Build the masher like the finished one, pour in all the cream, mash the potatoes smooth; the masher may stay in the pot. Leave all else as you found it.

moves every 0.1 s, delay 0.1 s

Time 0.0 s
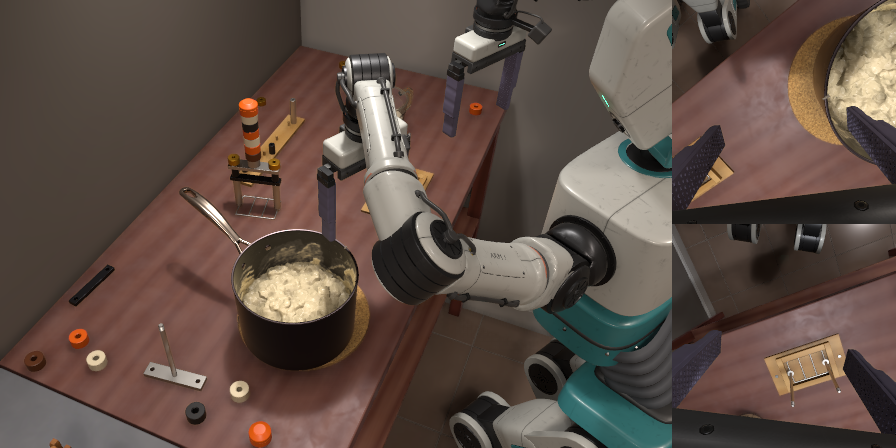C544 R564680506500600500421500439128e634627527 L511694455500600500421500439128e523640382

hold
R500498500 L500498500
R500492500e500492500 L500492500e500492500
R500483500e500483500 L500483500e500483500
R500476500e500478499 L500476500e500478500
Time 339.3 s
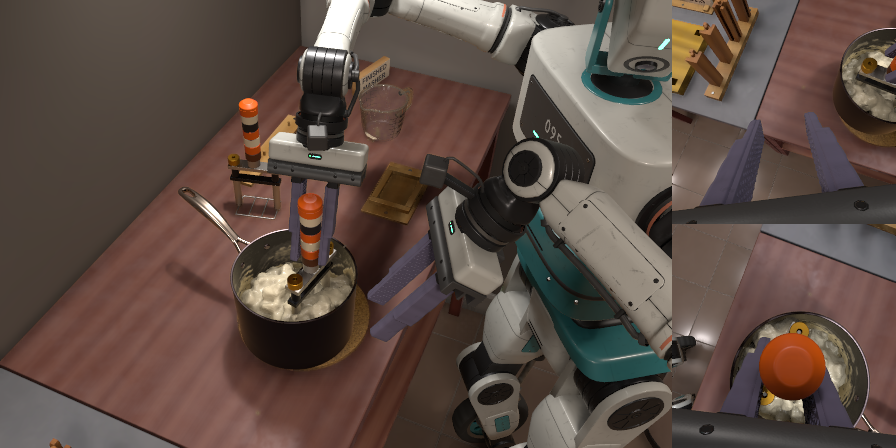C544 R491680419491593464402498521029e513621516 L512662378444583499498500600043e588618315

R510531503500498498500
R504539501
R503539501
R504530502
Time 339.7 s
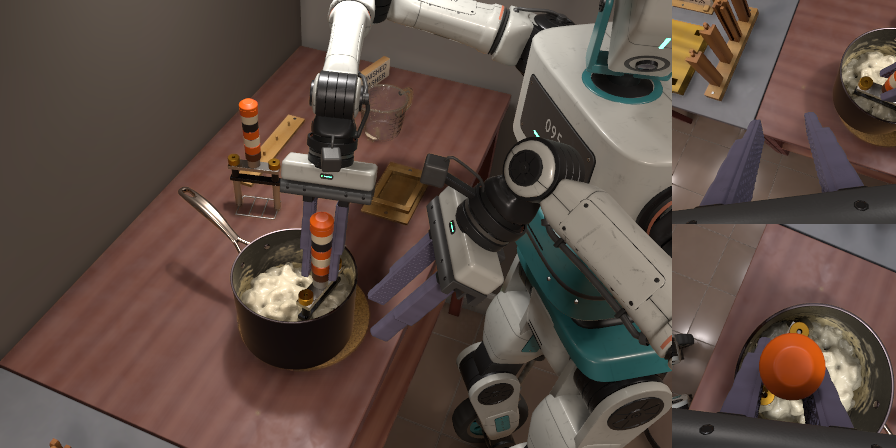C544 R494689420491592463402498519029e513626519 L512662378444583499498500600043e588618315

R504508502
R502487502
R498471503e503487500
R493460507500499497500e504484501
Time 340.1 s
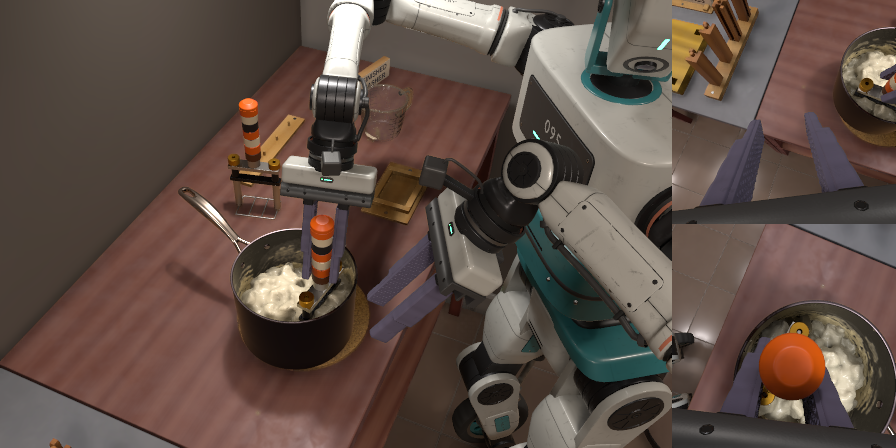C544 R494691420491593463402498518029e513627519 L512662378444583499498500600043e588618315

R486466512500497499500e503490504
R480482514500497500500e502498507
R477503515500497500500e500507507
R481518513e499513508
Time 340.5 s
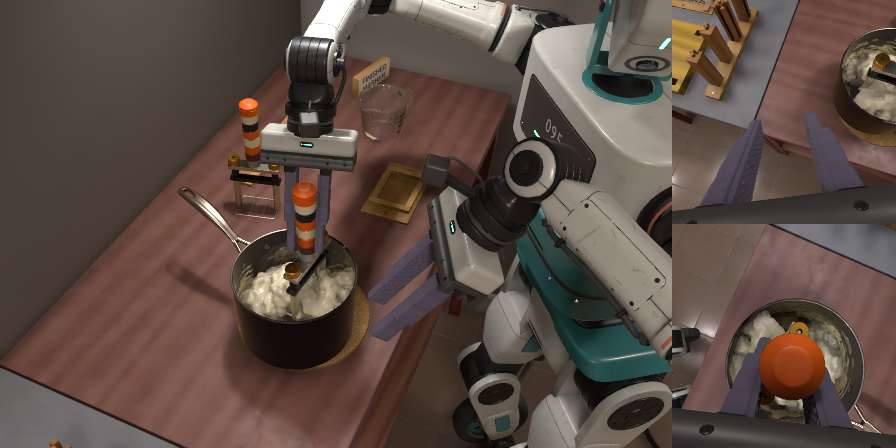C544 R487679425495593463401501515029e514623521 L512662378444583499498500600043e588618315

R490532507e498516506
R497539503501500502500e497516502
R500537501e498513501
R500532503
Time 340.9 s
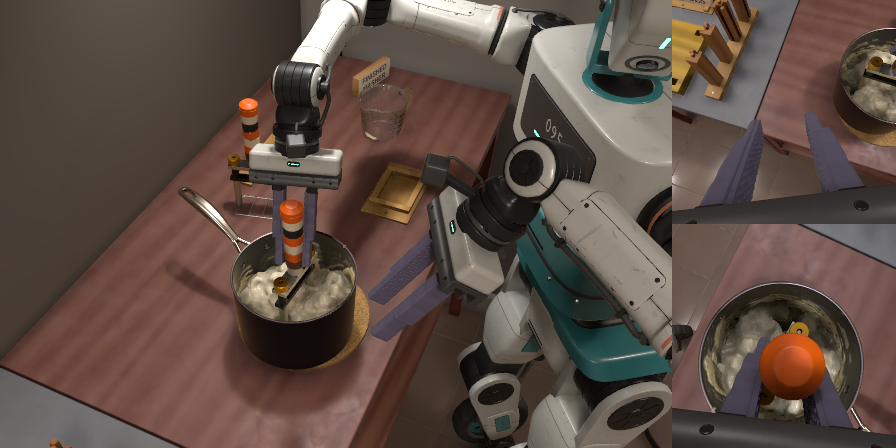C544 R484691427495592462401500513029e513630523 L512661378444583499498500600043e588618315

R500526503
hold
hold
hold
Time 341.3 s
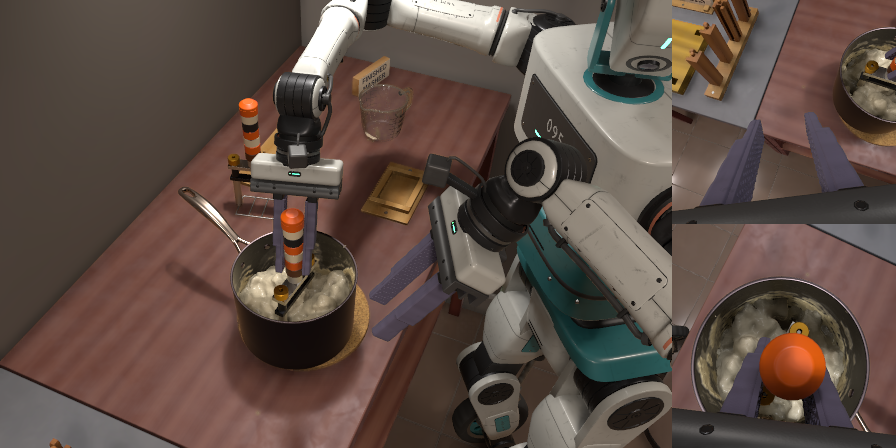C544 R483695427494592461401499513029e513631523 L513662378444583499498500600043e588618315

hold
hold
hold
hold
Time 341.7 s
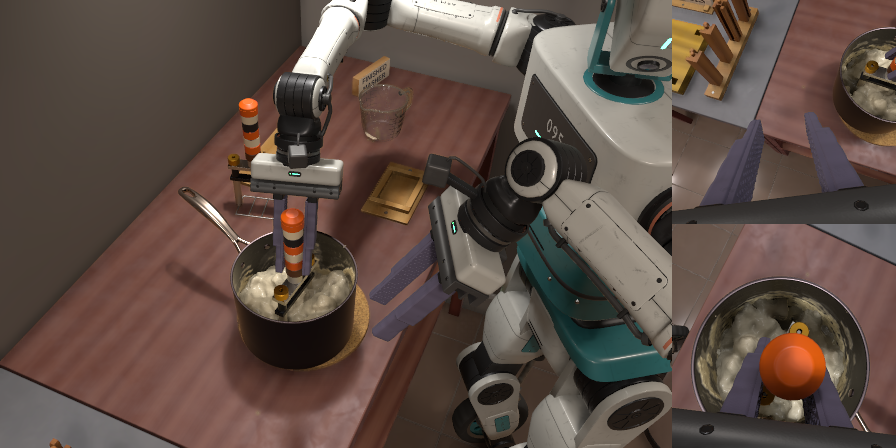C544 R483695427494592461401499513029e513631523 L513662378444583499498500600043e588618315

hold
hold
hold
hold
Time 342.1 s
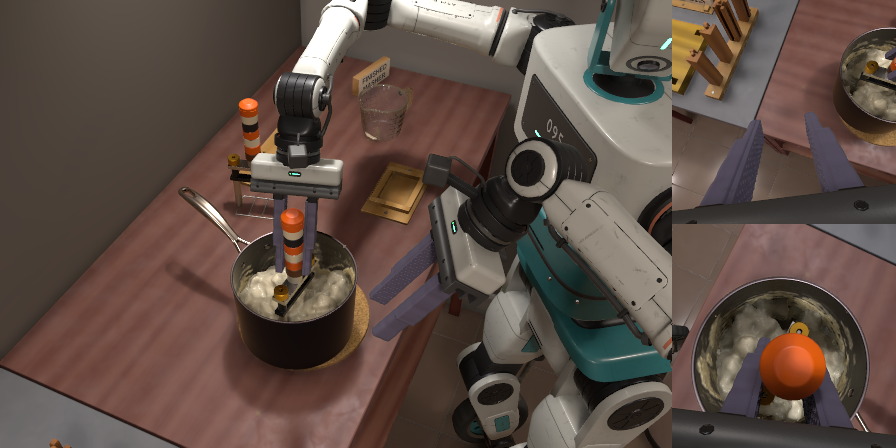C544 R483695427494592461401499513029e513632523 L513661378444583499498500600043e588618315

hold
hold
hold
hold
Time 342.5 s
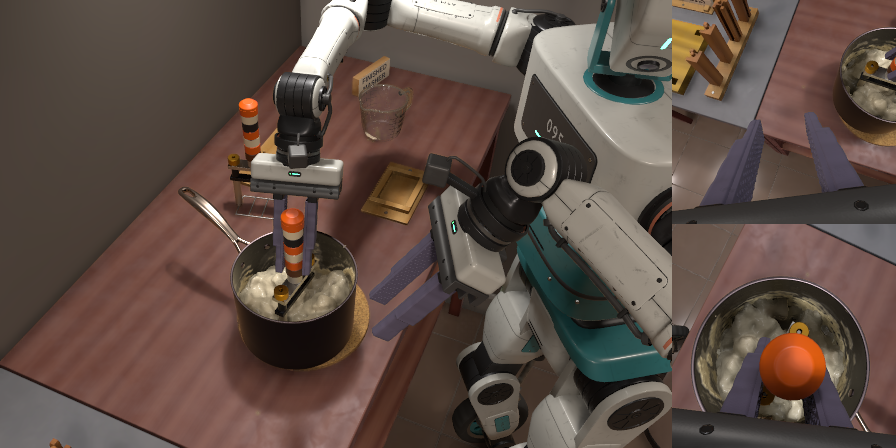C544 R483695427494592461401499513029e513632523 L513661378444583499498500600043e588618315

hold
hold
hold
hold
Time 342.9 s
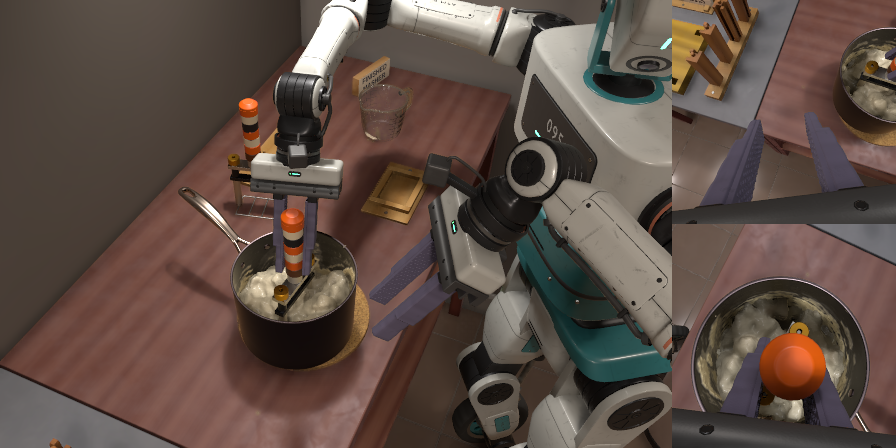C544 R483695427494592461401499513029e513632523 L513661378444583499498500600043e588618315

hold
hold
R500510502
R501505502
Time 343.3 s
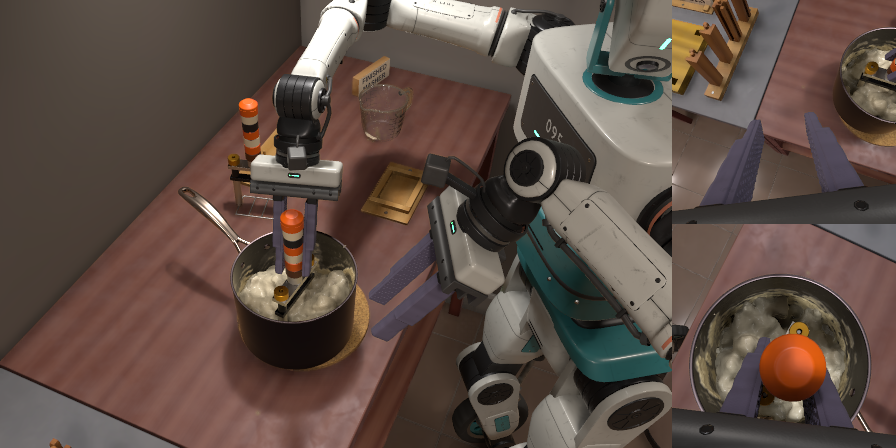C544 R483696427495592461401500513030e513632524 L512662378444583499498500600043e588618315

R501501502
R501500502502500499523
hold
R501500502
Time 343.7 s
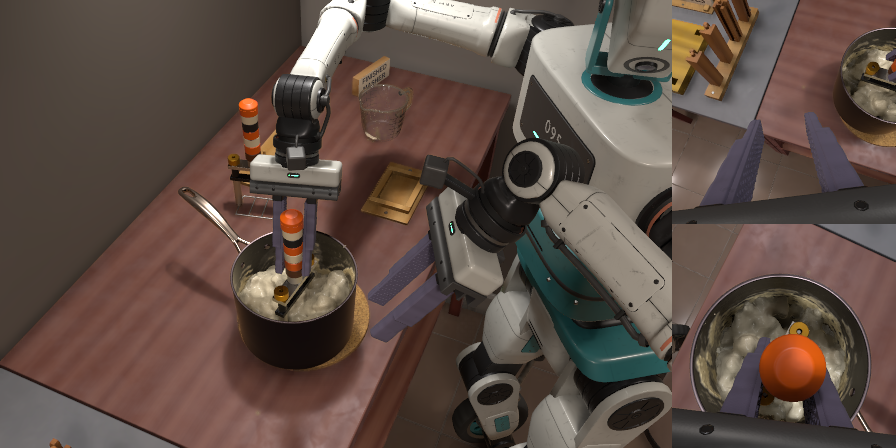C544 R483695427495592461401500513030e513632524 L512662378444583499498500600043e588618315

hold
hold
hold
hold
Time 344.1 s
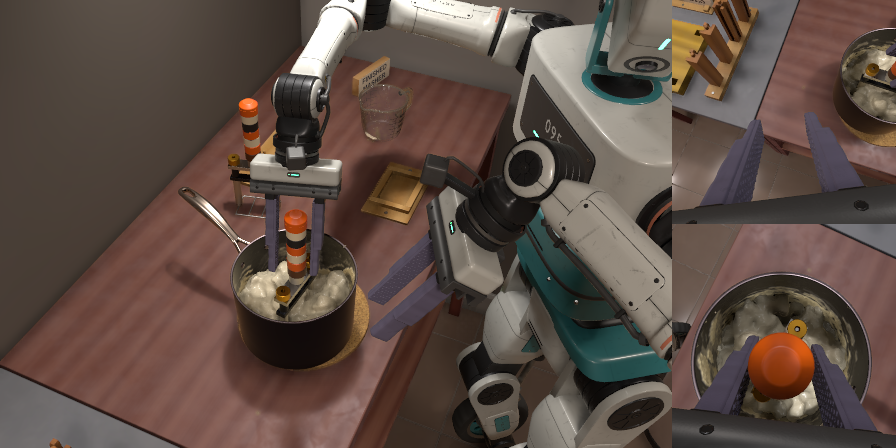C544 R483695428495593463401500513052e513631523 L512662378444583499498500600043e588618315

R501493503
R501484506
R501473511
R502466517
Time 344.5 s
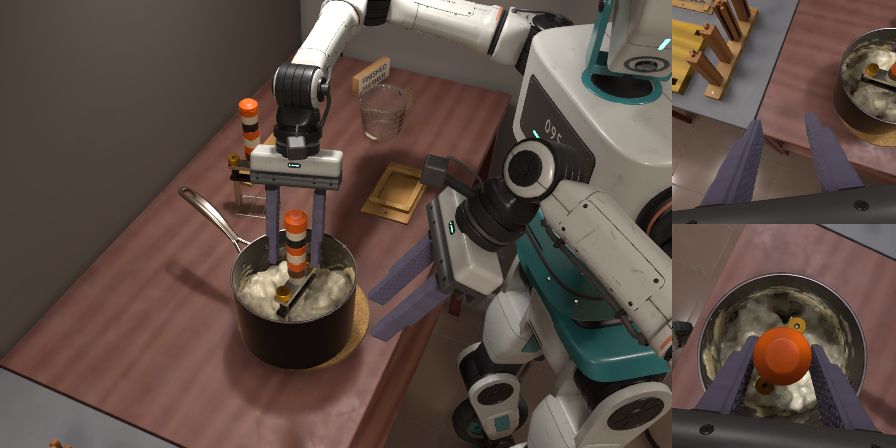C544 R484691429495593463401500513052e513630524 L512662378444583499498500600043e588618315

R503462524
R504463530
R504465535
R504469538
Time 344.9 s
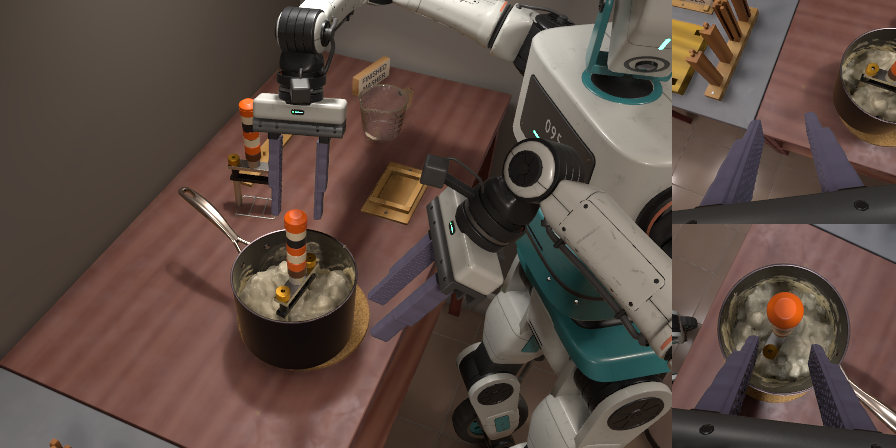C544 R485674441495593462401500513052e517624533 L512662378444583499498500600043e588618315

R505473537e516491525
R505476533
R503482524
R502488516
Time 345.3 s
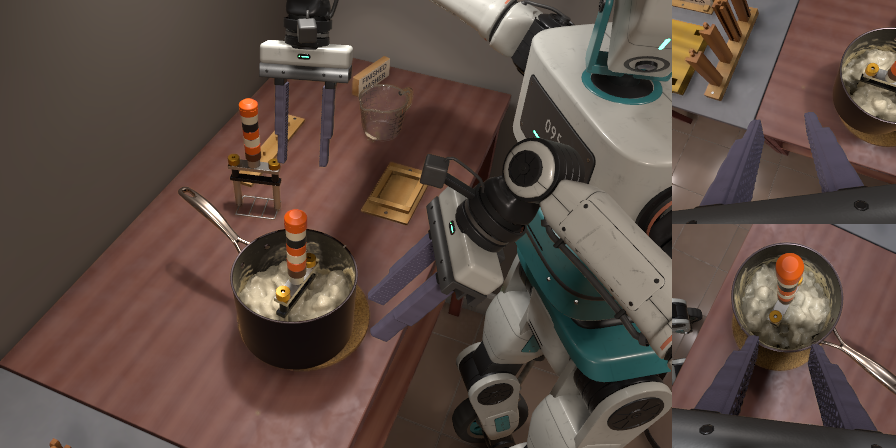C544 R487663456495592462401500513052e524621544 L512662378444583499498500600043e588618315

R500495508
R500499502
hold
hold
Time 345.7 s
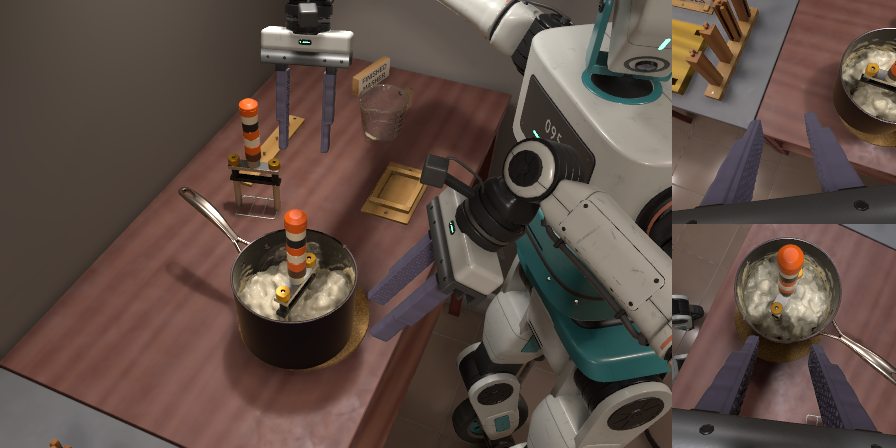C544 R488661459495593463401500513052e526621546 L512662378444583499498500600043e588618315

hold
R500500500
hold
hold
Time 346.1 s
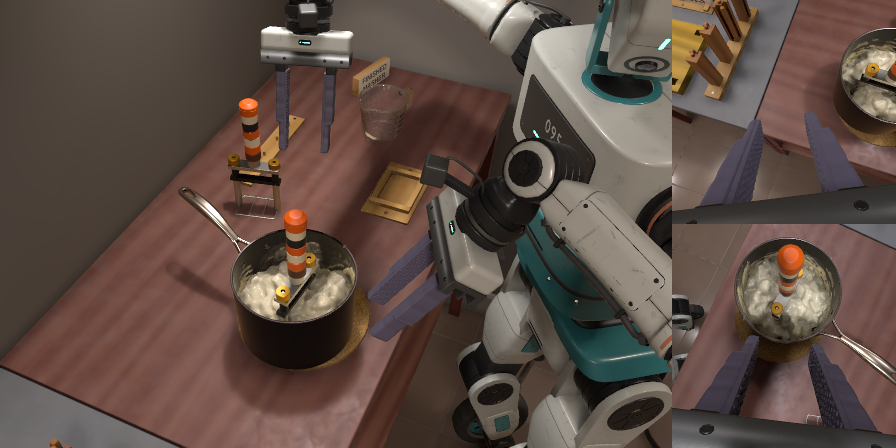C544 R488661459495593463401500513052e526621546 L512662378444583499498500600043e588618315

hold
hold
hold
hold
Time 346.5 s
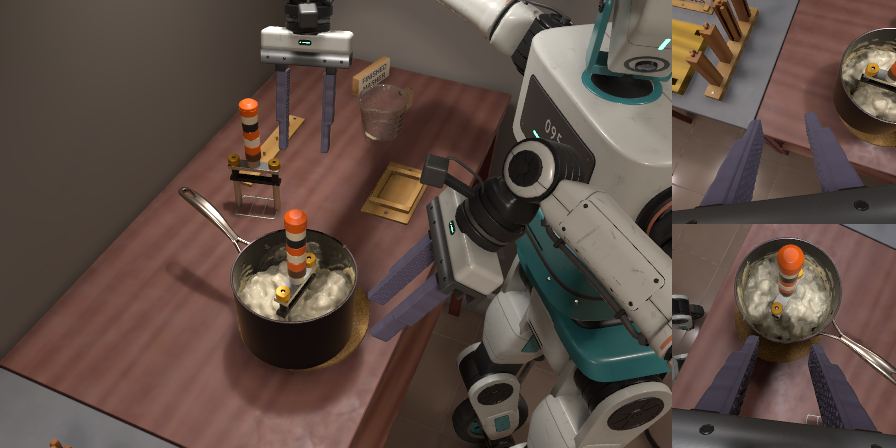C544 R488661459495593463401500513052e526621546 L512662378444583499498500600043e588618315

hold
hold
hold
hold
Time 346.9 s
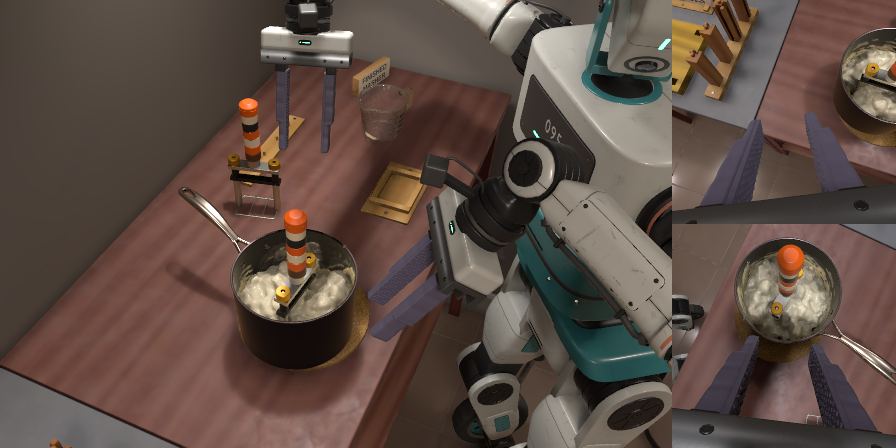C544 R488661459495593463401500513052e526621546 L512662378444583499498500600043e588618315

hold
hold
hold
hold
